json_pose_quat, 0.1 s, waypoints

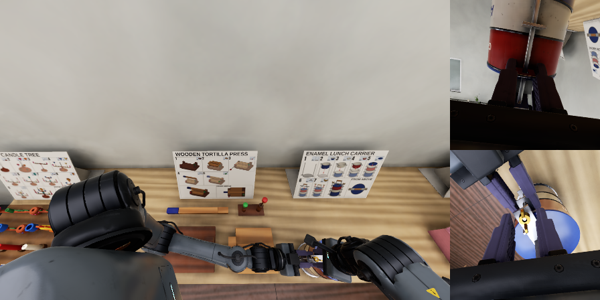R 476 -98 228, 0 0 -100, 75 66 0, 30. L 475 -97 163, 84 -49 -25, 50 86 1, 24. Base. Head 60 54. Camera 197 63 867, 29 51 -81, 87 -50 0
{"right": {"position": [0.476, -0.098, 0.228], "rotation": [0.002, -0.413, -0.911, 0.001], "gripper": 0.030}, "left": {"position": [0.475, -0.097, 0.163], "rotation": [0.593, 0.207, 0.762, -0.158], "gripper": 0.024}, "base": [0.000, 0.000, 0.000], "head": [1.047, 0.943]}

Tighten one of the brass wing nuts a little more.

{"right": {"position": [0.476, -0.099, 0.228], "rotation": [0.002, -0.430, -0.903, 0.001], "gripper": 0.000}, "left": {"position": [0.474, -0.097, 0.163], "gripper": 0.000}, "base": [0.000, 0.001, 0.001], "head": [1.046, 0.943]}
